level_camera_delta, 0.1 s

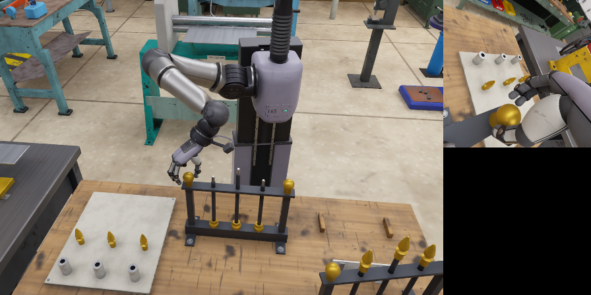R -97 677 734, 0 100 0, -91 0 -42, 39, tips 13 13 105, 20 64 105, 5 65 105, -8 33 56. Base. Camera 906, 0 61 79, 100 0 0

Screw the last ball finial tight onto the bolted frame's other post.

R502500501500465500497t500502500i500500500m500501501r500500500 B500500500
